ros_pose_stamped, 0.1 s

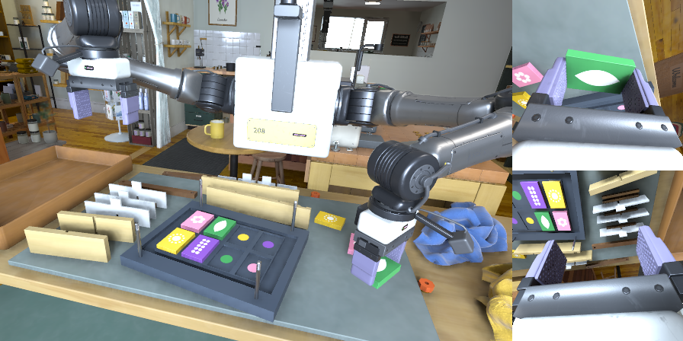R 460 -299 311, 0 0 -100, 0 -100 0, 94. L 518 234 120, 0 0 -100, 78 -62 0, 72. Base. Camera 967 102 454, -90 -17 -39, -21 98 6
right_pose: {position: {x: 0.4599, y: -0.2993, z: 0.3112}, orientation: {x: 1.000, y: 0.000, z: 0.000, w: 0.000}}
right_gripper: {position: 0.0940}
left_pose: {position: {x: 0.5180, y: 0.2337, z: 0.1202}, orientation: {x: 0.901, y: 0.433, z: 0.002, w: 0.002}}
left_gripper: {position: 0.0723}
base: {forward: 0.0000, left: 0.0000, turn_left: 0.000}

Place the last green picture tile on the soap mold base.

right_pose: {position: {x: 0.4598, y: -0.2994, z: 0.3113}, orientation: {x: 1.000, y: 0.000, z: 0.000, w: 0.000}}
left_pose: {position: {x: 0.5100, y: 0.1698, z: 0.1232}, orientation: {x: 0.875, y: 0.484, z: 0.002, w: 0.002}}
left_gripper: {position: 0.0641}
